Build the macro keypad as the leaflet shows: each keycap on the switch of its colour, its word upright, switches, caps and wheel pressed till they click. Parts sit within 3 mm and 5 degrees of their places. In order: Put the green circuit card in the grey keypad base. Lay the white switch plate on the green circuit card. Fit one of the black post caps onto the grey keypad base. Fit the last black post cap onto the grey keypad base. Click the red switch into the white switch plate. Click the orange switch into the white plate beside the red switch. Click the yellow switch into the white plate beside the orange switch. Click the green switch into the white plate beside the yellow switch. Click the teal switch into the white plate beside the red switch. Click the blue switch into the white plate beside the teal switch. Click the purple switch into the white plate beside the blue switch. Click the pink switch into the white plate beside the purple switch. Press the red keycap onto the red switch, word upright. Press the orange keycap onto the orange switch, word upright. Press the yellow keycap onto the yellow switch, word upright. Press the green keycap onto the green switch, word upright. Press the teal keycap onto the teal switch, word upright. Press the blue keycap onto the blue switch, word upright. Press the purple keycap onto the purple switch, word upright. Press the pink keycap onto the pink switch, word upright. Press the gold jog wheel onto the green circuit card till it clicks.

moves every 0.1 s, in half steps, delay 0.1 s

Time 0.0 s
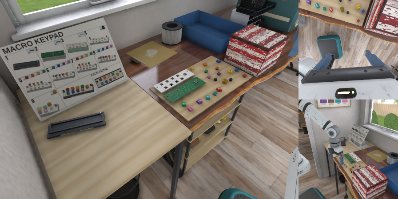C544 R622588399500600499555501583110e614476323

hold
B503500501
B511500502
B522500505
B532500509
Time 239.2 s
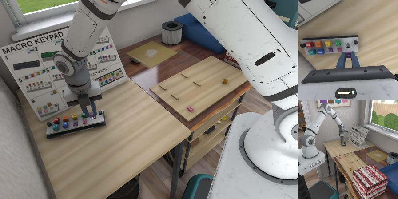C544 R436630363501600500596499528017e500508339

R435506485499504502500
R449508488
R468510492
R485512499
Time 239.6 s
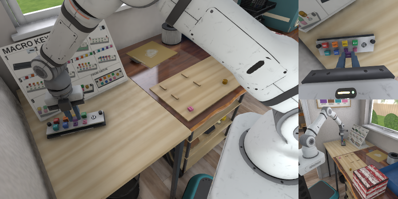C544 R425632360501600500596499527017e494515338

R496508500
hold
hold
hold
hold
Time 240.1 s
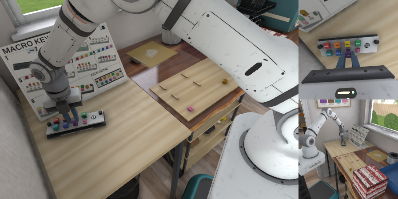C544 R424633360500600500596500527017e493515338

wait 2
R501506503
R500512504
R500512504
R499508502
R500508500
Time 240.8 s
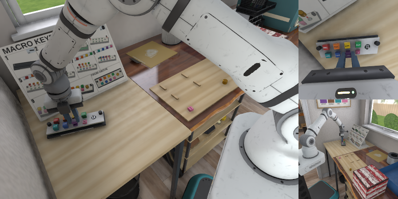C544 R424635361500600500596500527017e493517339

R501510498
R501510498
R500510500
R500516500
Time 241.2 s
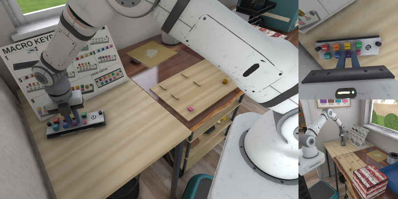C544 R424636361500600500596500527017e492518339

R500520500500500500500
R500520500
hold
hold
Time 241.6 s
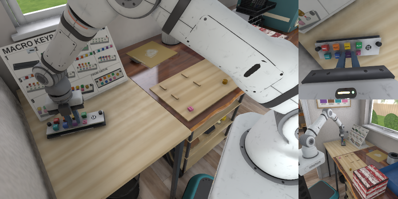C544 R424637361500600500596500527017e492518339

R500508500
R500496500
R500494500
hold
hold
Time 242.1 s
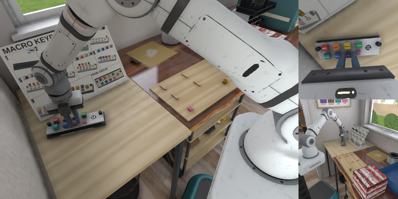C544 R424636361500600500596500527017e492518339

R500496500500500500510
R500496500500500500505
hold
R503498499
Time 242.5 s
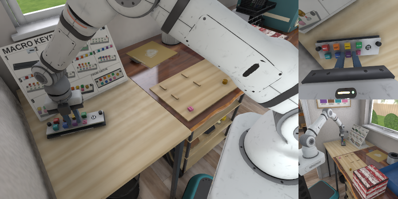C544 R424636361500600500596500527024e492517339

hold
hold
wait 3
R502484501
R509470500500502500506
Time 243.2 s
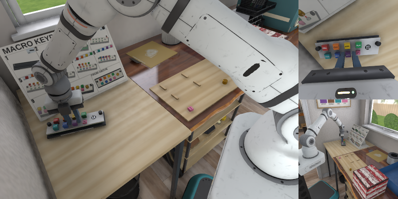C544 R424636361500600500596500527022e493517338

R537468507500512500500
R569478510500522500500
R592488516500530500500
R602496514500536500500
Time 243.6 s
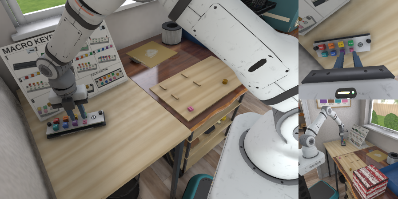C544 R434630363500600500599500516028e500507339

R607500517500538500500
R607500517500538500500
R609500518500538500500
R608500515501538498500
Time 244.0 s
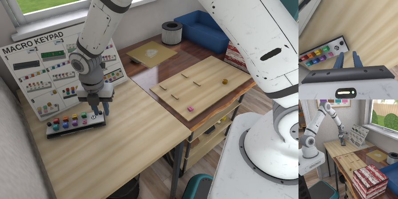C544 R456630366499600500599501489028e511497342

R608500515499538497500
R607500517498538499500
R609502518500538500500
R609500518501538498500
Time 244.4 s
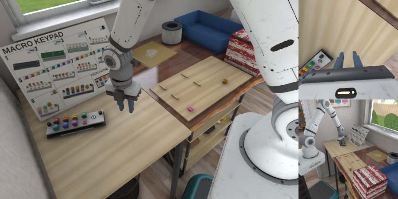C544 R478630370499600500592500462028e522491345

R607500517501538498500
R607500517500538500500
R608500515500538500500
R607500517498538499500
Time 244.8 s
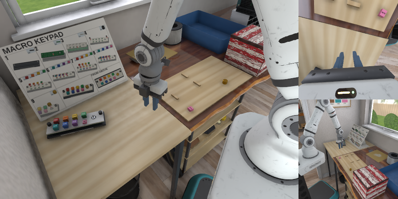C544 R501630373499600500578501438028e533486348

R607502517499538497500
R604504518501536498500
R594506515501534498500
R579512513501528498500
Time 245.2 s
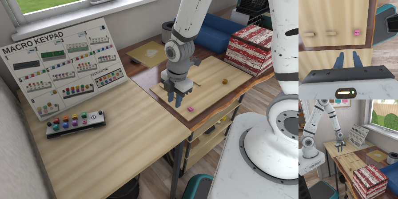C544 R523630377499600500558500419028e544483352

R560520512501522498500
R542526507500516500500
R522524505
R508520502
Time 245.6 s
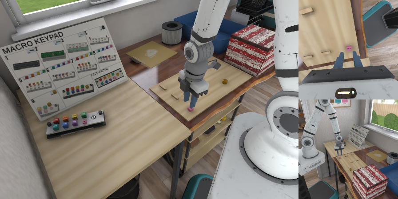C544 R534635379499600500546500411028e546486359

hold
hold
hold
hold
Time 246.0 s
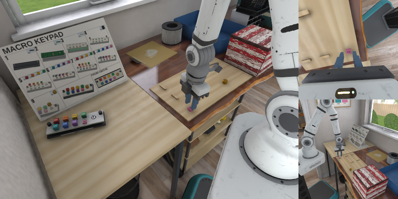C544 R535636379500600500546500411028e546487360

hold
R504510500500498500500
R507518499500496500500
R507520499
R503518499
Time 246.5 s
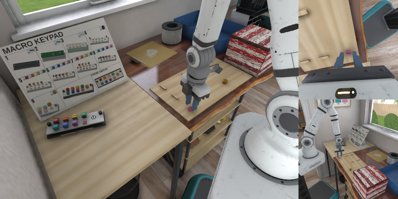C544 R535639379500600500547500412028e545489363

R500514500
R499508502
R500504500
hold
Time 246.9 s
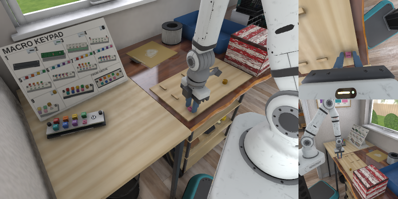C544 R536641379500600500547500412028e544490365

hold
R500500500500498500472
hold
hold
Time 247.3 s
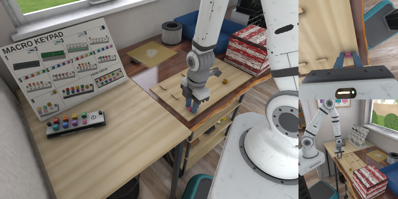C544 R536642379500600500548500412022e543491365

hold
hold
hold
R500484500
R496466498
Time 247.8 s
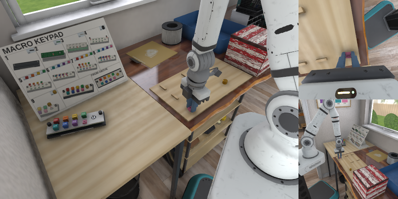C544 R536642379500600500548500412017e544490364

R480450496500490500500
R458446493501478498500
R431460490501468498500
R409478487498464499500
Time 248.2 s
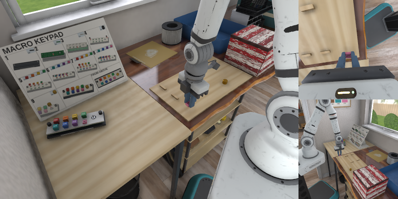C544 R530631378500600501557500418017e544483353

R398492486497464501500
R398498486499462502500
R399500484499462502500
R397500485499462502500
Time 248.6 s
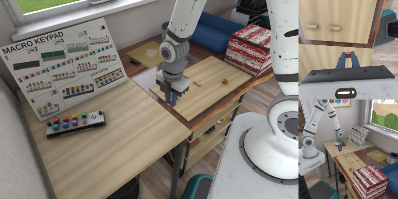C544 R509630375501600500577500436017e534485348

R397500485499464502500
R397500485500462500500
R398500486500462500500
R398500486499462502500
